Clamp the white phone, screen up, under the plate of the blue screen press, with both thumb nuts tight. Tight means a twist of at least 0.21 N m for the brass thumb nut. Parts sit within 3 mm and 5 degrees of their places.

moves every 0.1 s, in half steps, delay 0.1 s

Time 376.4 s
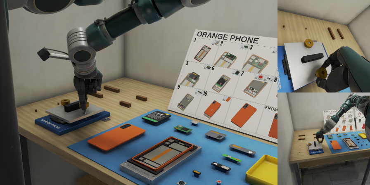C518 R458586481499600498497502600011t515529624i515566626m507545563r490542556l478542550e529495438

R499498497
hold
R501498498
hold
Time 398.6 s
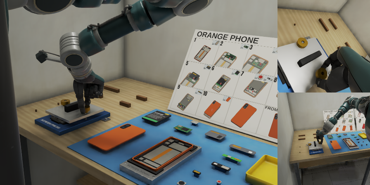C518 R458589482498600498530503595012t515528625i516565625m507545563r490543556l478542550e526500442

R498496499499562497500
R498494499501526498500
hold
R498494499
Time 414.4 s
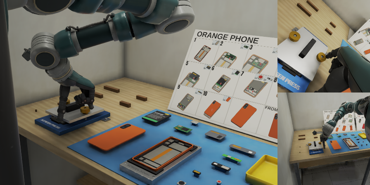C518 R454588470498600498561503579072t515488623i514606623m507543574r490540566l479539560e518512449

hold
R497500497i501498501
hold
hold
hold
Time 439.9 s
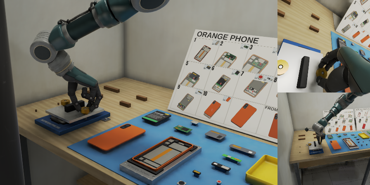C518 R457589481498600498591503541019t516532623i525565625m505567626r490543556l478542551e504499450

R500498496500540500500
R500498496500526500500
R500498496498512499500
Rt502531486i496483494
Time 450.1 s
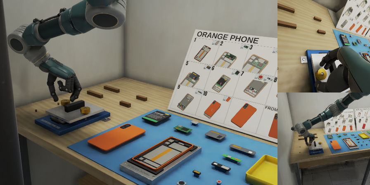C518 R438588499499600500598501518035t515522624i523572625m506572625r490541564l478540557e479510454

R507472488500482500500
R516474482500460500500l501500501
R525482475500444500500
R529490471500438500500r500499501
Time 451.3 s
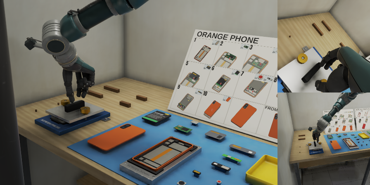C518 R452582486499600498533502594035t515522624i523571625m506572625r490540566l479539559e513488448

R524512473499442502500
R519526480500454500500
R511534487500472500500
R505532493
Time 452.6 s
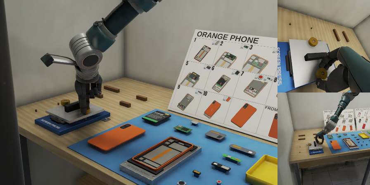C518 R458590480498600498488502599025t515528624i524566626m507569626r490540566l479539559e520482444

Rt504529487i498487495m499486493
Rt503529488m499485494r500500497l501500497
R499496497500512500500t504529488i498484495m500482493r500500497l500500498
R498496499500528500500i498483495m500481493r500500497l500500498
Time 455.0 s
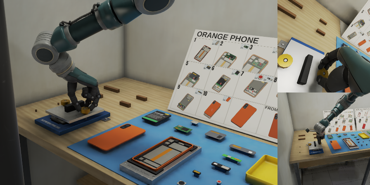C518 R456590482498600498582502557017t516533623i525561624m507569626r490543556l478541551e506500447

R500498496m497478491
hold
hold
R500498494500500500500
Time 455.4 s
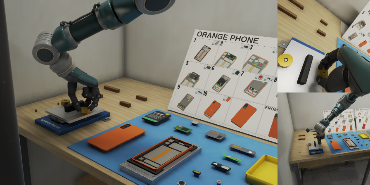C518 R456589482498600498580502560017t516533623i524561625m506568626r490543556l478541551e507500447

R499498497
hold
hold
hold
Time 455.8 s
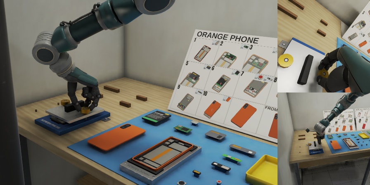C518 R456589482498600498580502560016t516533623i524560624m505568626r490543556l478541551e506500447

R499498497
Rt503526489i497490496
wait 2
Rt503522492i499491497m500482493
Rt501509497i500496499m501492497
Rt501500500i500501500m501500500
Rt500499500m500501500
Rt500499500i499502500m499501500
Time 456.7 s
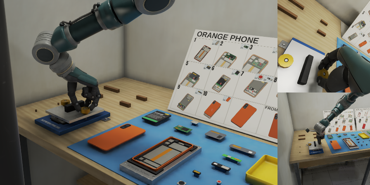C518 R456589482498600498580502560019t515532624i524562625m506570626r490543556l478541551e506500447

Rt500498500i499502500m499502500
Rt500495500i500504500m500504500
Rt500492500i500508500m501505499r500499502l500499504
Ri500508500m501502499r500498506l500499503
Ri500505500m501499499r500498504l501497504
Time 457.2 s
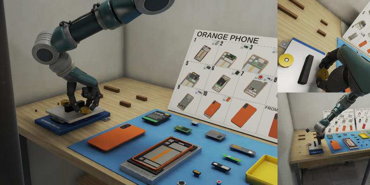C518 R456589482498600498580503560029t515527624i523567625m505574626r490543556l478541552e506500447

Rt500498501m501496500r500497504l501498503
R499484497r500498503l501499503
R500466496500498500500m500498500r500499503
R493460502500480500500l500500502
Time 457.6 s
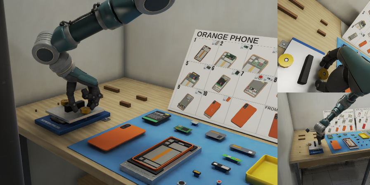C518 R456589482498600498580503560035t515522624i523572625m506572626r490539562l479539557e506499447

R481466510500458500500r500500502
R473480519502440501500r500500502l500500502
R469490524502432501500r500501501
R469496524503430499500r500501501
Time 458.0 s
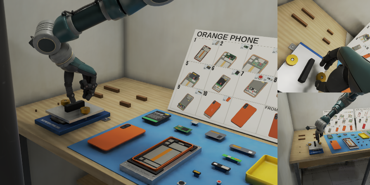C518 R453582484498600498563503578034t515522625i523572625m506571625r490539565l479539559e510494448

R467498524501430498500
R467498524500430500500
R469498524502430501500e514470503
R471498525502430501500e510470506
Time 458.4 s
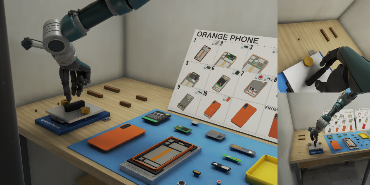C518 R446582489499600498519502598034t515522625i523572625m506571625r490540566l479539560e512490448

R469500524502432501500
R473512519500440500500
R480526513500452500500
R486534507499472502500
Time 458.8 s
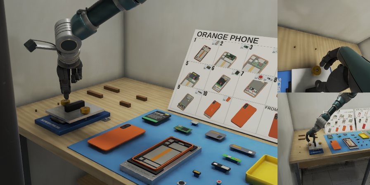C518 R441583495499600498472501596034t515522625i523572625m506571625r490540566l479539560e513486449

R493532502
R499522497502498501500
hold
R500502496500500500500
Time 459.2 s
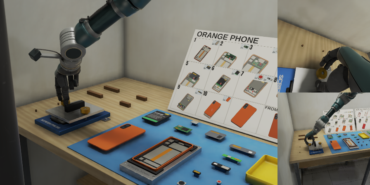C518 R439589496499600498460501592035t515522625i523572625m506572625r490540566l479539560e511489449

R499498497
hold
Rt500502500
Rt500508500i500494501
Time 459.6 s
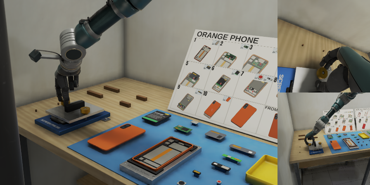C518 R439589496499600498460501592035t515522625i523572625m506573625r490540566l479539560e511489449

Rt500505500i500490501
Rt500505500i500490500
Rt500505500i500500499
hold
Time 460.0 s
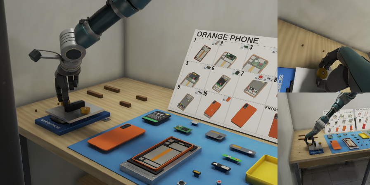C518 R439589496499600498460501592026t515528625i524567626m506572625r490540566l479539560e511489449

Rt500503499i499494499m500498499
Rt501513495i499486497m500492497r500500498l500501498
Rt502522491i498482495m500487495r500500497l501500497
Rt503525489i497482494m500485495l501500497
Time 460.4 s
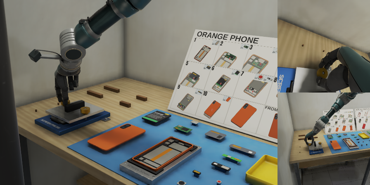C518 R439589496499600498460501592022t515532624i524565626m506572625r490540565l479539559e511489449

Rt503527488i497484494m500484494r500500497l501501497
R503498497500512500500t503529486i497482493m499482493r500500497l501500497
R503498497500524500500t502528487l500500498
R503498499501532498500m499481493r500500497l500500498
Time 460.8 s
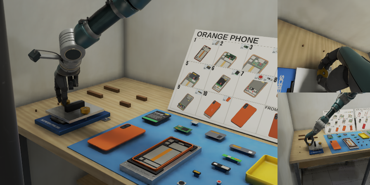C518 R438589496498600498462501593015t517536622i525561625m506571625r490540561l479540555e511490449

R505504498501534498500t501525488m500483494l500500498
R505504498501536498500
R507504498500536500500t503523489i497491496m500485495r499501498l500501498
R507506498499536497500t503520490i497492497m500485495
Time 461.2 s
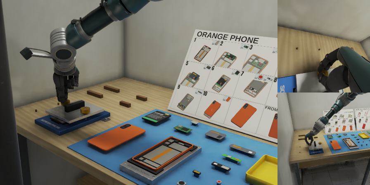C518 R437588496498600499484501599007t515540622i524554623m506570624r491540559l479540553e509493449

R510506497499536497500t503518492i498494498m500487496
R510506497499536497500t504513494i499497499m499489497r500501499l500501499e481514505
R512506498499536497500t504508497i499500500m499491498r500502499
R512506496499530497500t503502499i500503501m499494499r500502500l500501500
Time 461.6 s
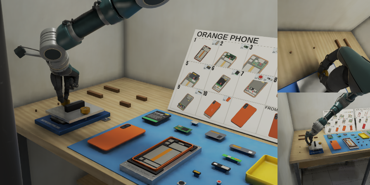C518 R437588496498600499507501600006t513540621i523552623m507570624r490541557l478541552e506497450

R512506496499522497500t503498501i500505502m499496500r500501502l500500502
R513506494499516497500t503499501r500500502l501499502
R513506494499514497500t502501500i500504501m499495499r500499502l501499502
R513508494497514497500t501504499i500503501m499493499
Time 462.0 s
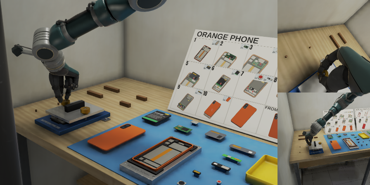C518 R436588497498600499522501597007t515539622i523552623m507570624r490542558l478541553e503499450

R513508494497514497500t501505499i500501501m499492499
R501498496500496500500t501505498i500501501
Rt501506498i500500501m499492499
Rt500507497i500499500m499492498
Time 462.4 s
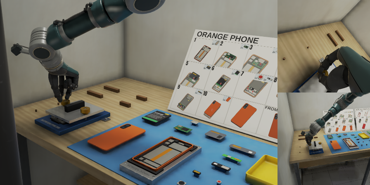C518 R436588497498600499527501596005t516540622i522552623m507569625r490541559l479541554e502500450

Rt500508497m499491497r500500499l500500499
Rt500509496i499498499r500501499
R497498497500500500500t501508497m499491497 B500500500
R498498495t501508497i499497498m499491497r500501499l500501499
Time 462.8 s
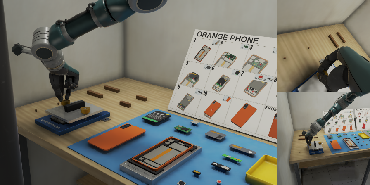C518 R437588497497600500524501597002t516543621i523552624m507568625r490542559l479541553e503499450

Rt502509497i499496498m499490497r500501498
Rt502509496m499490496l500501499
Rt502507497i499496499m499491497
Rt501496500i500504500m500496498r500498502l501500501
Rt500482504i501514502m500503500r500499503l501498505
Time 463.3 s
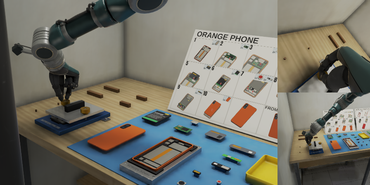C518 R436588497497600500524501597000t515546620i522554624m506567625r490543557l478542552e503499450

Rt500475504i501514501m500506500r500498505l501498507
Ri501518501m500506500r500499504
Ri501509500m500505500l500499504
Rm500502500r500500502
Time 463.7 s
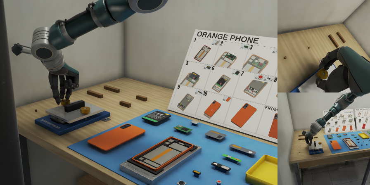C518 R436588497497600500524501597031t516524624i523568625m506572625r490541562l479540558e503499450

Rr500500502
R499498497500496500500m500499500
R501500496501488498500r500500502
R504500495501478498500
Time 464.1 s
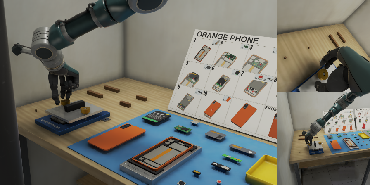C518 R436588497497600499523501597039t515520624i524573625m506574625r490541564l479539560e503499450

R506500496500466500500r500500502
R506498496500458500500
R508498497500454500500
R508500497500452500500
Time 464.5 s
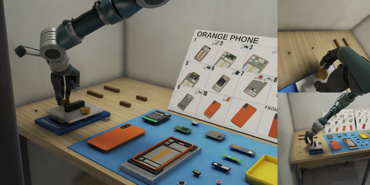C518 R437588496498600499502501600038t515520624i524573625m506573625r490540566l479539560e507496449

R507500498498452499500
R505500498498456499500
R503502499500466500500
R501508496500478500500
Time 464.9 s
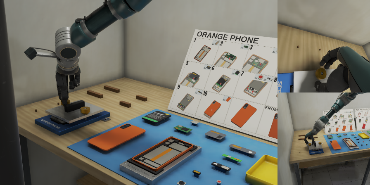C518 R439588496498600498470502595038t515520624i524573625m506573625r490541566l479539560e511490449

R503508499
R501506498
hold
hold
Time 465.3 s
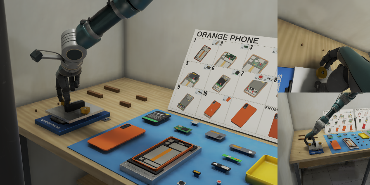C518 R439590496499600497460502592038t515520624i524573625m506573625r490541566l479539560e511490449

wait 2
Rt500501500i500499500m500499500
Rt500507500i500494500m500493500
Rt500511500i500489500m500489500
Rt500511500i500489500m500489500
Rt500503499i499500500m500499499r500500499l500500499
